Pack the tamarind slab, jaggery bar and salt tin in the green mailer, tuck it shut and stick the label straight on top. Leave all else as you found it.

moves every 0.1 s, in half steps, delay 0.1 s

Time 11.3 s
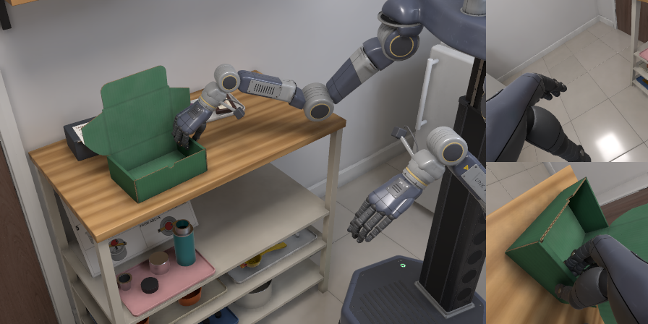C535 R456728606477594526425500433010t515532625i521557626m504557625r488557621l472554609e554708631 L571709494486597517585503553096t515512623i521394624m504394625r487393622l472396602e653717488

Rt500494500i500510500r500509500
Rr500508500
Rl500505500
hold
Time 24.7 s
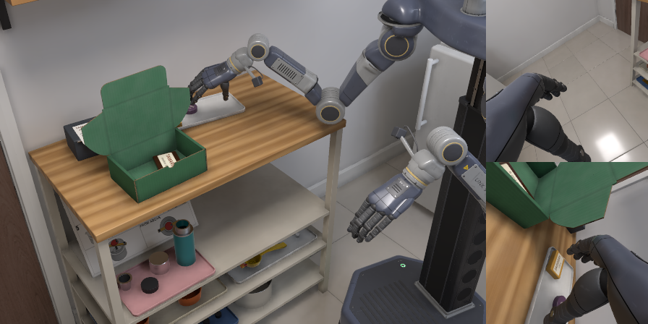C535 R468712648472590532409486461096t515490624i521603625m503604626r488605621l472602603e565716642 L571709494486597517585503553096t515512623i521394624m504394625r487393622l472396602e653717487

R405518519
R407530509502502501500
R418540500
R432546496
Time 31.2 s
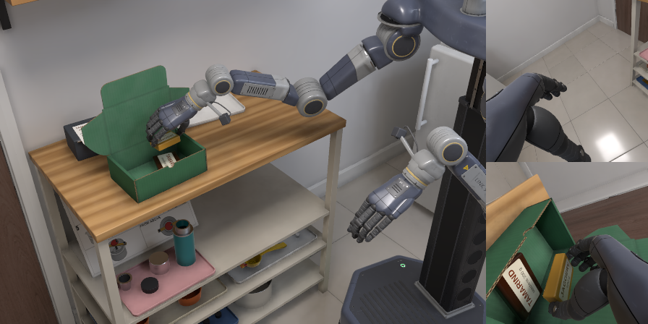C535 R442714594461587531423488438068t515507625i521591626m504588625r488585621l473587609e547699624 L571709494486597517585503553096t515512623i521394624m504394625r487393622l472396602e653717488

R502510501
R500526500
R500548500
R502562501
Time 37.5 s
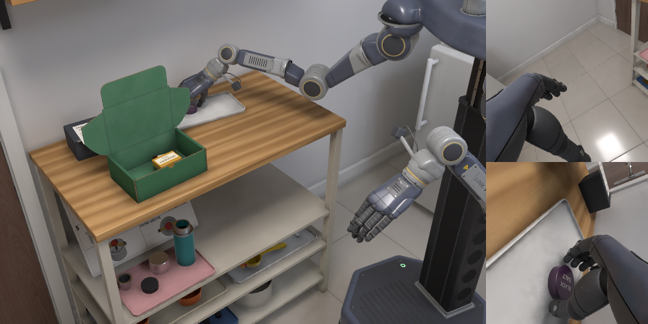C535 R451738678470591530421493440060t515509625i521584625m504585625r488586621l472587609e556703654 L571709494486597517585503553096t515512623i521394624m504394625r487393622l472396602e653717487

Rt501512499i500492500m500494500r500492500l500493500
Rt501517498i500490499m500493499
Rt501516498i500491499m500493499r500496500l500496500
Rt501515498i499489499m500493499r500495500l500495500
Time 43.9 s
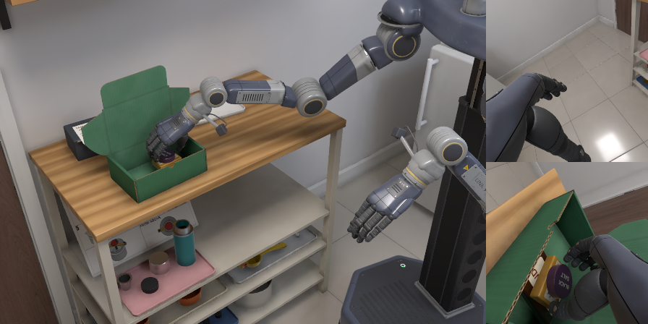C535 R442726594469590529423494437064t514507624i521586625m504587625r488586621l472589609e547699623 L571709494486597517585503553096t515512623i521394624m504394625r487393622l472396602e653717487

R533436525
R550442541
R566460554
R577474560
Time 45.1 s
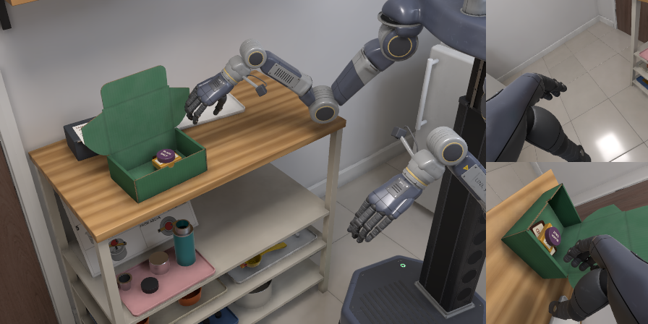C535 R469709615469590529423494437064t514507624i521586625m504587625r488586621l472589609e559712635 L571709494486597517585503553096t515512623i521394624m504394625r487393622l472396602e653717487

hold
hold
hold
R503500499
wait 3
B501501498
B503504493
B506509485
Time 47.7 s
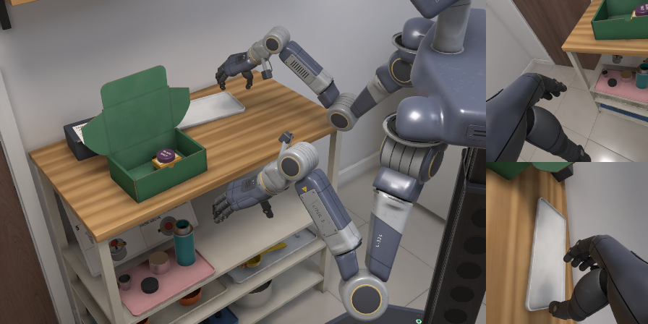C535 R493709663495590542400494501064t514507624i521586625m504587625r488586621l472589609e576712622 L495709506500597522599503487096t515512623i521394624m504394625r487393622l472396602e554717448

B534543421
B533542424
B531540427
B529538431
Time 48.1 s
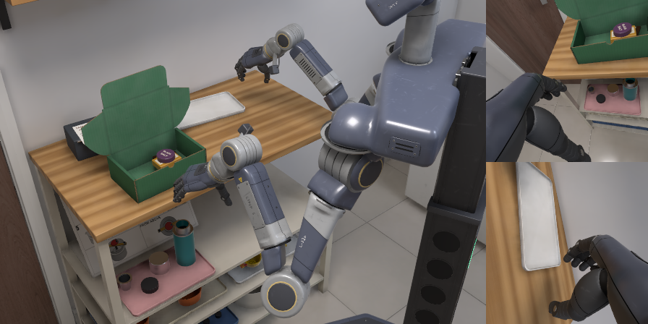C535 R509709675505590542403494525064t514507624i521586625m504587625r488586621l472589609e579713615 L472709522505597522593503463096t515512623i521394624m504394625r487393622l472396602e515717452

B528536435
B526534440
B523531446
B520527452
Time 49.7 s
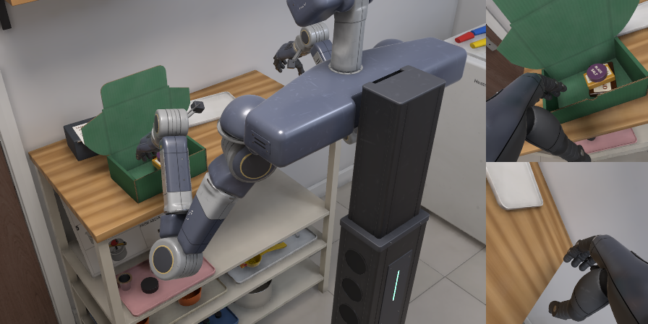C535 R538709685521590537420494559064t514507624i521586625m504587625r488586621l472589609e580713603 L447709557513597518572503431096t515512623i521394624m504394625r487393622l472396602e460717475

hold
R490492492501500503500t501497500i500503500m500503500r500503500l501501500 L493496497503498499500t500497501i500503501m500503500r500503500l500502501
R476484484504500506500t501489500i500511500m500511500r500511500l500508497 L481494499507494499500t500489501i500511501m500512500r500512500l500509504
R457472469506500511500t500488500i500513500m500512500r500513500l500510496 L466492499512488496500t500488501i500511501m500512500r500512500
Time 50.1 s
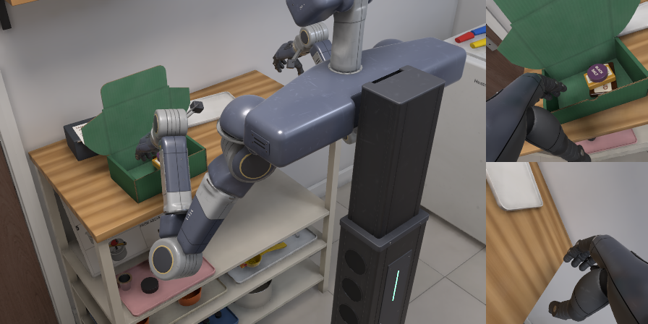C535 R537708685520590538420493559065t515506624i521587625m504587625r488587621l472590609e580713603 L446709557513597519573504431096t515512623i521395624m504394625r487394622l472396603e460717475

R440462457509500515500t500491500 L453488498515484495500t500488500i500512500m500512500r500512500
R429458451512500518500 L444486498518482494500t500489500i500511500m500512500r500512500l501507503
R425456447513500521500 L442488499519480495500t500489500i500511500m500512500r500512500l501511503
R424458444511500520500 L441490501521480496500t500491500i500503500m500502500r500506500l500508503
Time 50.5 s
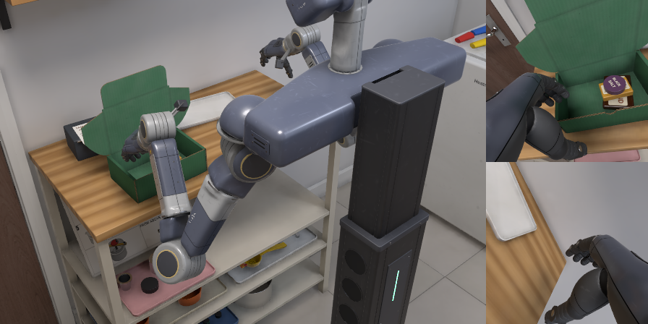C535 R524701677510589544421480558090t515494624i522600625m504599625r488600621l472599605e576714601 L436706557514594531580508440071t515496624i521411626m504410625r488410622l472405607e463718474

R424460442511500520500 L439490501522480494500t500498500i500501500m500502500r500502500l500506501
R426462443513500521500 L439490501520480493500t500495500i500503500m500502500r500501500
R426464443512500522500 L441492501519480495500t501485498i500510499m500507499e503502499
R425464441510498522500 L441492501521480496500t500498500i500501500m500501500e503502499
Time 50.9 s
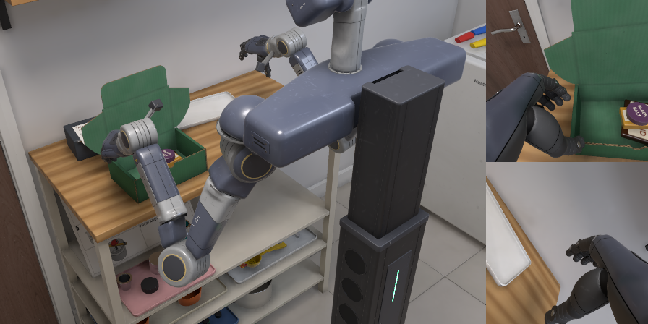C535 R506692664496585552426463556090t515494625i522600625m504599625r488600621l472599605e569716597 L422704558512587547589512455058t515489625i521416626m504416625r488416622l473415609e465720475

R425464441510498522500 L442492499521480496500t500504500i500499500m500500501
R425464441512500524500 L442492498522480494500m500499500
R425466441513500525500 L442492499520480493500
R428468439513498525500 L442492499520478493500
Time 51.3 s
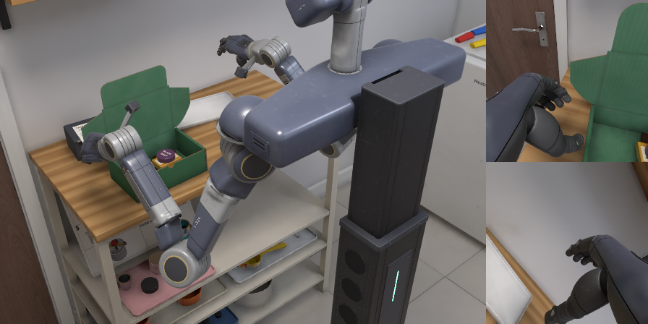C535 R488684652482579559434446552090t515494625i522600625m504599625r488600621l472599605e563717593 L408702559508578562595514471053t515487624i521419625m504418626r488417622l473416609e466720475

R429468438512498524500 L444492500522478494500
R429470438512498524500 L445494503522480494500
R429472438513498527500e472494484 L444494505522480494500
R427474435513498527500 L447492508522478494500
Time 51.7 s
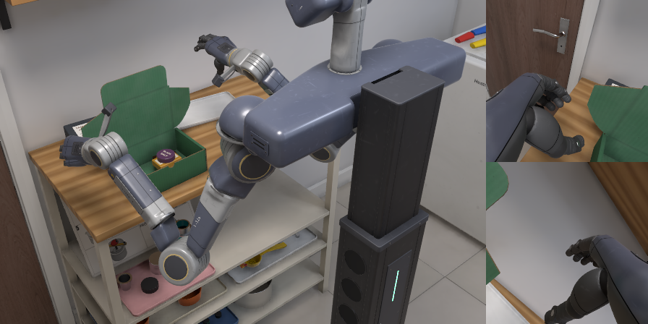C535 R470676638467568566445430545090t515494625i522600625m504599625r488600621l472599605e556717588 L394700560501566575599512489054t515488624i521419625m504419625r488417622l473416609e465720478

R427478435513496527500 L449492513520478493500
R427488435512496529500 L451494523520480493500
R427496437510496528500 L455494531520480493500e483492521
R428506444511498526500 L462494534519482495500e484492524
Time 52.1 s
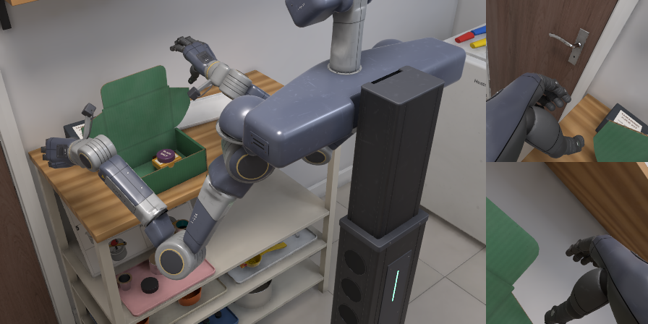C535 R453671624453553570460416537090t515494625i522600625m504599625r488600621l472599605e549716583 L381699564492554584600506506055t515488624i521419625m504419625r488417622l473416609e462719482

R433514453510498524500 L468496534517484496500e487492527
R451514467506496518500 L479496528512486496500
R471510481504498512500 L490496520508492497500
R489506491 L498496510
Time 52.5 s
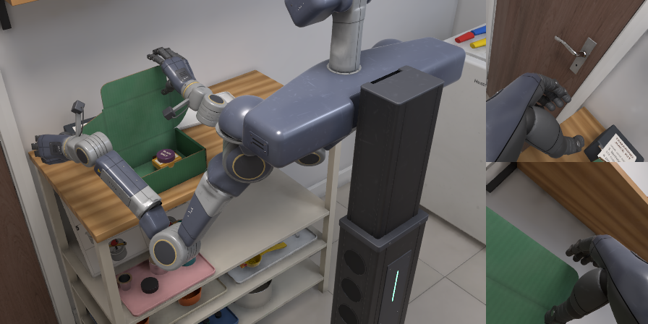C535 R437674613443540572474408530090t515494625i522600625m504599625r488600621l472599605e544713579 L373698571483543589598501518055t515488624i521419625m504419625r488417622l473416609e459718487

R499500497
hold
hold
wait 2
R506496502 L504498500
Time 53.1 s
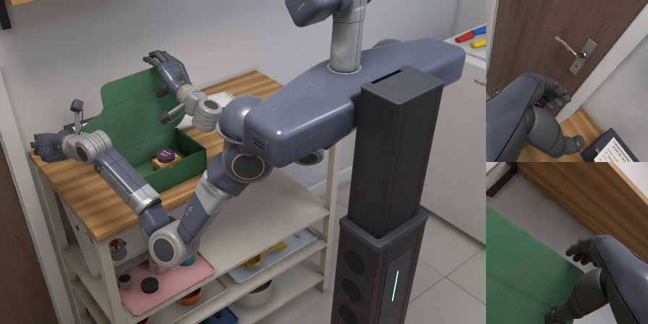C535 R435674612442538573477407529090t515494625i522600625m504599625r488600621l472599605e543713579 L372698572482542589598500519055t515488624i521419625m504419625r488417622l473416609e459717488

R507496503 L507496499
hold
hold
hold
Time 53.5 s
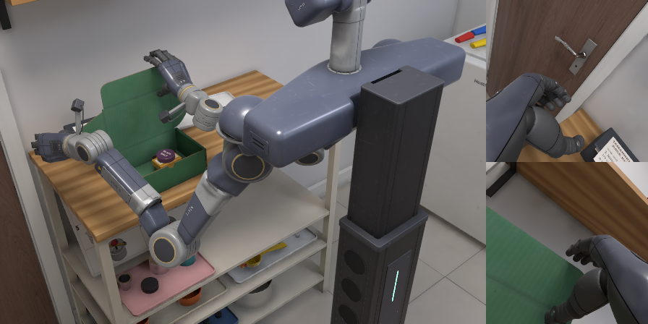C535 R436674613442538573477407530090t515494625i522600625m504599625r488600621l472599605e543713579 L373697572482542589598500519055t515488624i521419625m504419625r488417622l473416609e459718488

R502504501
R501512503
R500520504502498501500
R500526504503498503500
R504524502508500508500
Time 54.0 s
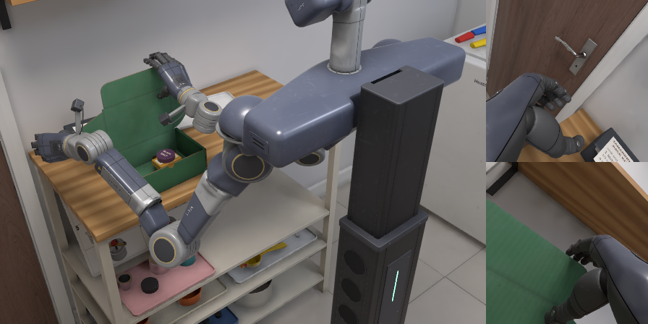C535 R435677613442537572477407529090t515494625i522600625m504599625r488600621l472599605e544714579 L373697572482542589598500519055t515488624i521419625m504419625r488417622l473416609e459718488

R506518496515500511500
R510514491522500516500i499498500
R514516486523500518500
R516518483519500517500i499495501
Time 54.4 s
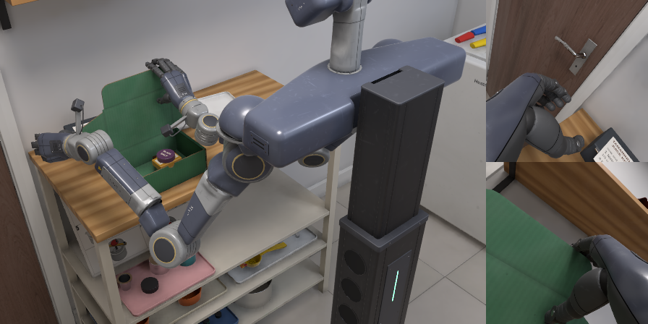C535 R436680612439524576485403519091t515494625i521603624m504599625r488600621l472599605e547715580 L373697572482542589598500519055t515488624i521419625m504419625r488417622l473416609e459718488

R517522481516500513500i500494502
R518528482i500492502
R518534482504500502500i500489503
R516540483i500485504
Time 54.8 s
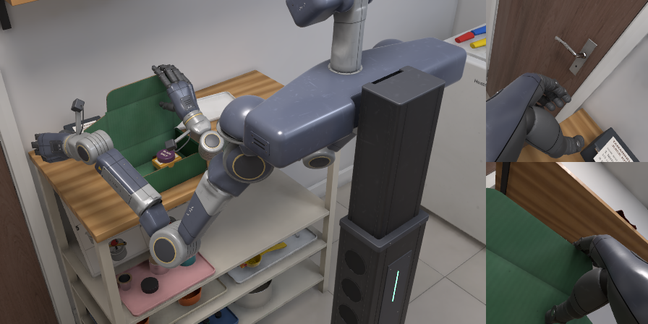C535 R440682608437509577495400507094t515495625i521608622m504599625r488600621l472599605e550717580 L373697572482542589598500519055t515488624i521419625m504419625r488417622l473416609e459718488

R514548488i499482506
R509556493i499478506
R506556496i499476506
R509540493495502496500i500483503
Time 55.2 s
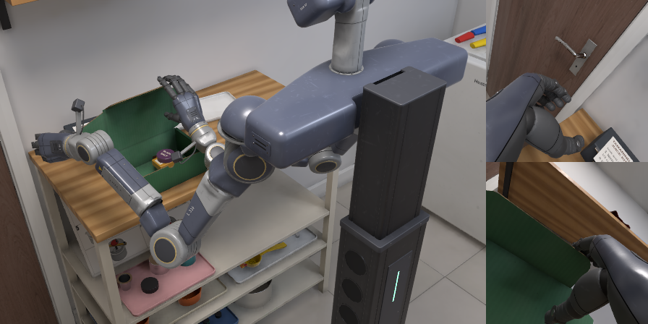C535 R443689604437508577495400507091t515494625i521602625m504599625r488600621l472599605e554720578 L373697572482542589598500519055t515488624i521419625m504419625r488417622l473416609e459718488

R514534488490502492500
R514530488484500487500i500495501
R511534489479500483500i500495501
R507532494481500483500i500496500
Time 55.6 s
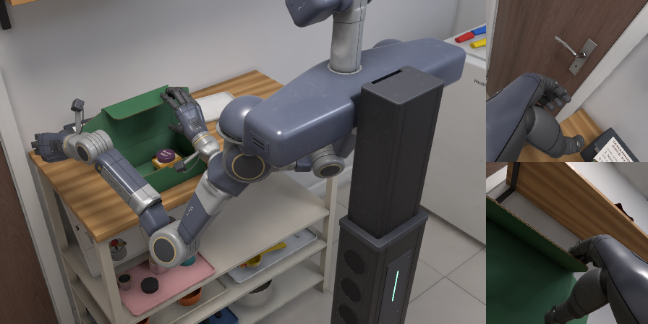C535 R445697602438517577490401513087t515494625i521593627m504599625r488600621l472599605e556722575 L373697572482542589598500519055t515488624i521419625m504419625r488417622l473416609e459718488

R503528499486500488500i500496500
R502516501490500492500i500496500
R504504500i500495501
R506484496i500495501
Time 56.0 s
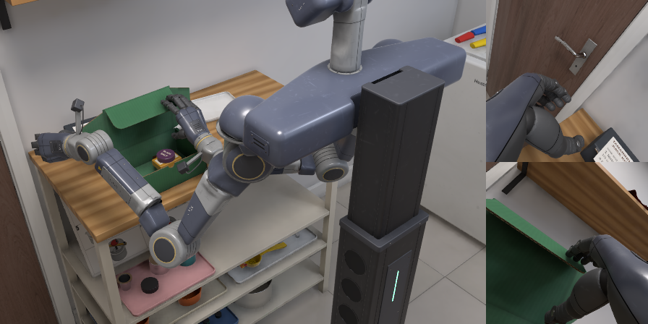C535 R445702601440530574481404523089t515494625i521598626m504599625r488600621l472599605e558723573 L373697572482542589598500519055t515488624i521419625m504419625r488417622l473416609e459718488

R507464494
R504448500
R503442503i500497500
R513448501i500499500
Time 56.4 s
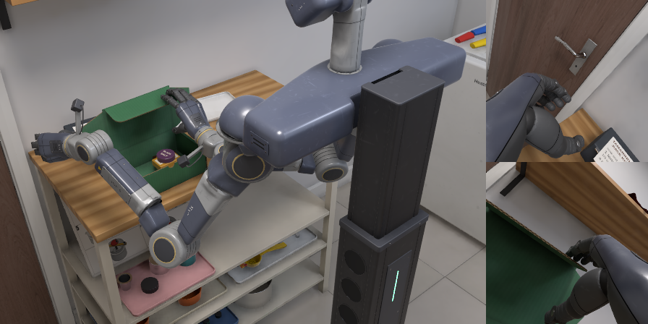C535 R446695600440531574480405524088t515494625i521595626m504599625r488600621l472599605e557723573 L373697572482542589598500519055t515488624i521419625m504419625r488417622l473416609e459718488

R528460496i500501500
R547474487497502503500i500505499
R562484481493502506500
R568492487485502511500i500504499 L503498499
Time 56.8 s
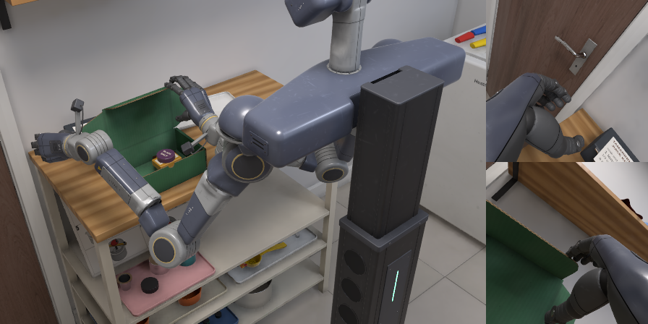C535 R451687599440532574481405525088t515494625i521596626m504599625r488600621l472599605e559724573 L373697572482542589598500519055t515488624i521419625m504419625r488417622l473416609e459718488

R566496502473504517500t500504500i500497500m500496500r500495500l500497502
R559500525464506524500t500512500i500488500m500488500r500488500l500490504
R549506542459506531500i500488500m500488500r500488500
R539512557456508532500t500510500i500489500m500488500r500488500l500492502
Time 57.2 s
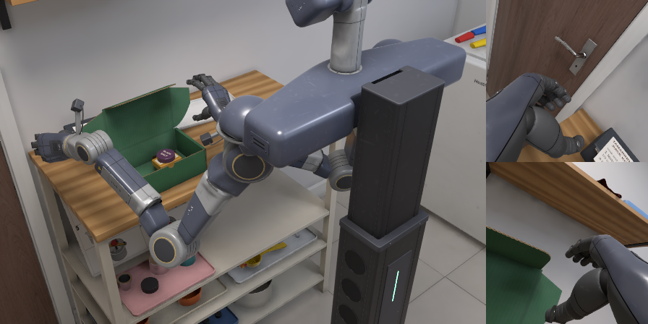C535 R465686599438538569493410543080t515499625i521594626m504595625r488595621l472595607e567728568 L373697572483542589598500519055t515488624i521419625m504419625r488417622l473416609e459718488

R531514565457508530500t500503500i500495500m500495500r500495500l500493501
R526514572459508531500t500504500i500496500m500495500r500496500
R525516575458508532500
R520516578456508532500t500503500
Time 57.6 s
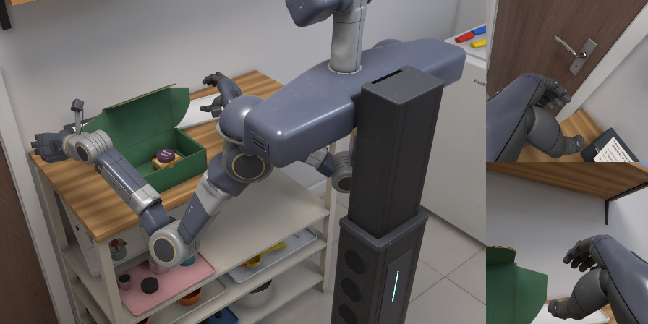C535 R472690613432543559516430570061t515508625i521583625m504584625r488584621l472585609e570728568 L373697572482542589598500519055t515488624i521419625m504419625r488417622l473416609e459718488

R515518578457506530500t500500499i500499500
R503520577457506530500t500505500i500496500m500498500
R488518575455508529500t500501500i500499500m500499500
R471516570459506526500t500501500i500501500m500501500
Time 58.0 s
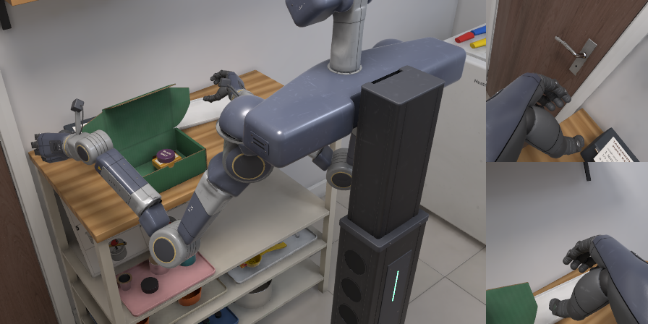C535 R474694631424544548533464587056t515511624i521581625m504581625r488583621l472584609e567727571 L373697572482542589598500519055t515488624i521419625m504419625r488417622l473416609e459718488

R457514560462504523500m500501500
R460510544472504516500
R470506524483502510500
R485502509491500505500
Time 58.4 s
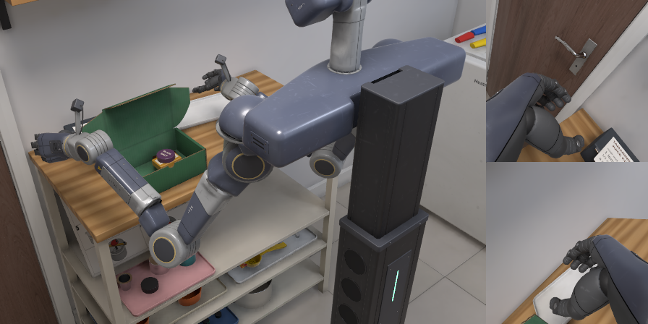C535 R465697644418542538541496591055t515512624i521582625m504582625r488583621l472584609e557722578 L373698572482542589598500519055t515488624i521419625m504419625r488417622l473416609e459718488

hold
hold
hold
hold
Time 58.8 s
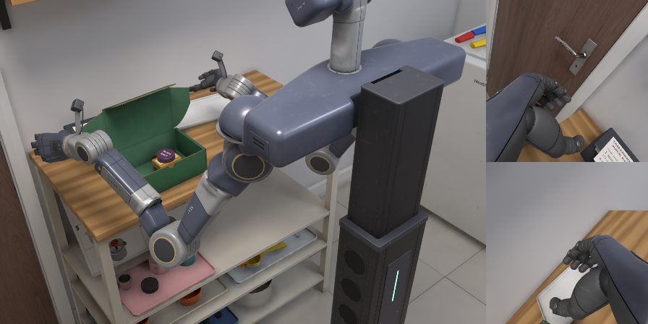C535 R463698645417542537541500591055t515512624i521582625m504582625r488583621l472584609e555720579 L373698572482542589598500519055t515488624i521419625m504419625r488417622l473416609e459718488

hold
hold
R503500499
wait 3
R499498497 L507498503500498500500
R496498494 L510498506
R492498488e495494507 L518500510
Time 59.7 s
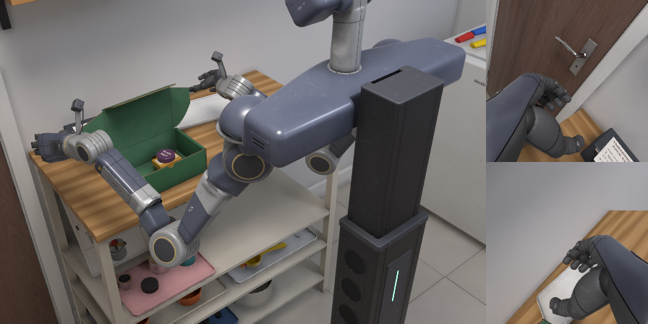C535 R462698645417542537541500591055t515512624i521582625m504582625r488583621l472584609e555720578 L373697573482542589598500520055t515488624i521419625m504419625r488417622l473416609e459718488

R490498483 L522500509
R496498479 L526498506
R502500475 L526498500
R505500472501500498500 L528498495
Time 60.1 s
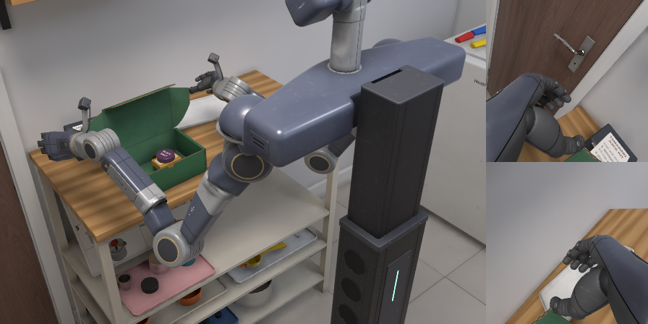C535 R460698642417542537541500591053t515513624i521582625m504582625r488583621l472584609e554720579 L377698574481542589598500521053t515487624i521419625m504419625r488417622l473416609e461719489

R505500467 L532498492t500505500
R507500462t499493500 L535500489t500508500
R506500459t500490500 L539500490t501510500
R501500457t500489500 L542500492t501511500
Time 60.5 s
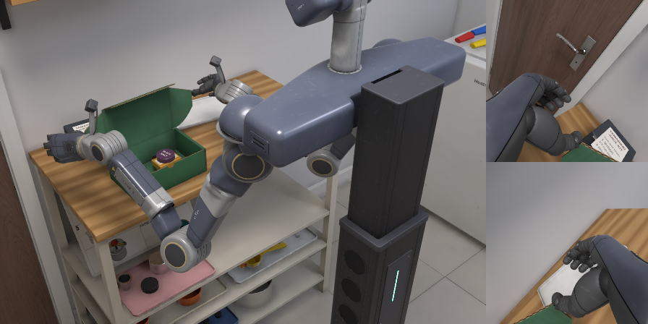C535 R462698636418543537541500591048t515519624i521582625m504582625r488583621l472584609e556721576 L382698571482542589598500521048t514482624i521419625m504419625r488417622l473416609e466722487

R497502455t500489500 L545502497t501511500
R495502459t500491500 L543502501t500509500
R491500464502496501500t500493500 L542500504499502502500
R486498470504486500500 L536496508500510506500
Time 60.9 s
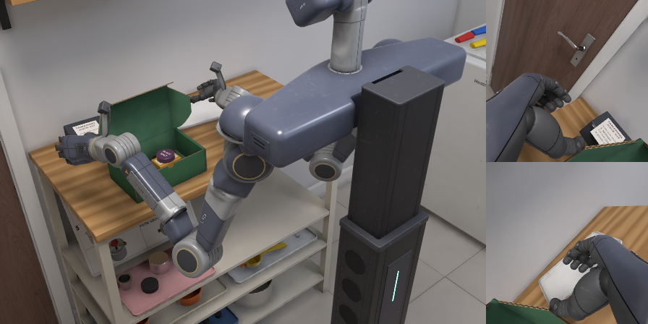C535 R462698627417543537541500591057t515510624i521582625m504582625r488583621l472584609e556722574 L390698569482542589598500520057t515490624i521419625m504419625r488417622l473416609e472725487

R485494479510476498500t500497500 L528494512500520511500
R485494489515466495500t500499500 L520494515501534513500t500501500e488494478
R484492496517458496500t500499500 L514492519499544517500t501500500e469486470
R484490498517454496500t501500500 L508490518499546519500
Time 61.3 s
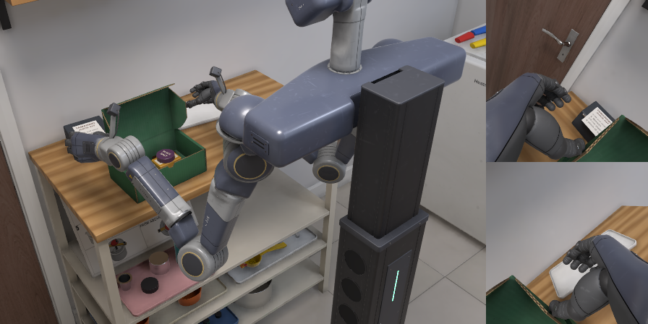C535 R458697622413542525524492597058t514508624i521582625m504582625r488583621l472584609e559724573 L396697572493541591600506504058t515492624i521419625m504419625r488417622l473416609e474725484

R484490498517452496500t501500500 L508490518500546520500t501500501
R484492498519452497500 L509490519500548520500
R484492498519452495500 L509490519499548519500t502500501
R484490498519452495500t502499501e517482557 L512490518500548520500t502501500
